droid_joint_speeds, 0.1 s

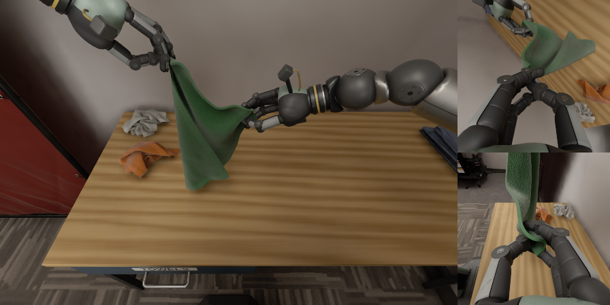R joints 82 60 -75 118 -36 20 160, 522 -41 1127, 16 89 -43, 98 -10 16, 0, tips 0 -5 145, 23 -8 142, 0 13 150, -23 -7 142. L joints 129 56 -92 110 -63 31 99, 534 133 1264, 32 -60 -74, -31 67 -68, 0, tips 0 -3 140, 23 7 142, 0 -14 151, -23 9 141. Torso joints 719. Base. Head 0 49. Camera 133 0 1443, 66 0 -75, 0 -100 0

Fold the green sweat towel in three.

[0.25, -0.01, 0.04, -0.10, -0.31, 0.02, -0.03, 1.00, 0.000, 0.000, 0.000, 0.000, 0.000, 0.000, 0.000, 0.000, 0.000, 0.000, 0.000, 0.000, -0.11, -0.03, 0.06, -0.07, 0.04, -0.09, 0.52, 1.00, 0.000, 0.000, 0.000, 0.000, 0.000, 0.000, 0.000, 0.000, 0.000, 0.000, 0.000, 0.000, 0.000, 0.000, 0.000, 0.00, 0.00, 0.00]
